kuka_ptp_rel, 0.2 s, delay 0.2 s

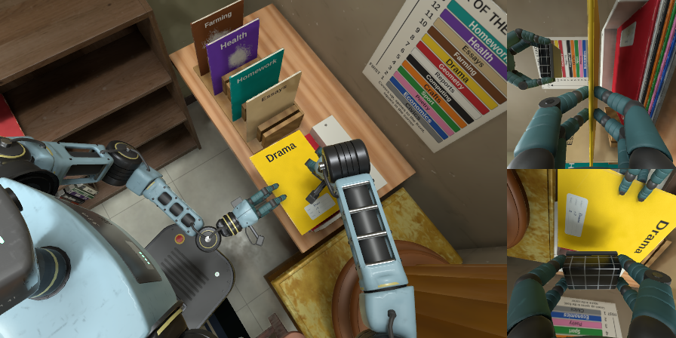R joints 107 51 -105 103 -93 76 143, 547 -208 1029, 26 -1 -96, 1 100 0, 67, tips 19 -41 132, 19 42 132, -19 42 132, -19 -41 132. L joints 32 2 -94 86 -61 -75 96, 451 -134 920, 96 -26 1, 1 1 -100, 0, tips 19 8 129, 19 -7 130, -19 -7 130, -19 9 130. Torso joints 726. Base. Camera 246 -188 1724, 25 18 -95, 65 -76 3

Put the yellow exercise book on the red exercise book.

R: PTP_REL {A1 -0.01, A2 0.05, A3 0.00, A4 0.00, A5 0.00, A6 -0.02, A7 -0.04}
R: GRIP(52.2)
R: SET_thumb({thumb_x -1.2, thumb_y 0.0, thumb_z 0.0})
R: SET_middle({middle_x 1.0, middle_y 0.0, middle_z -0.9})
L: PTP_REL {A1 -0.06, A2 -0.38, A3 0.03, A4 -0.54, A5 -0.39, A6 -0.09, A7 0.52}
L: SET_thumb({thumb_x 0.1, thumb_y 1.2, thumb_z 1.2})
L: SET_middle({middle_x 0.0, middle_y 0.7, middle_z -1.1})
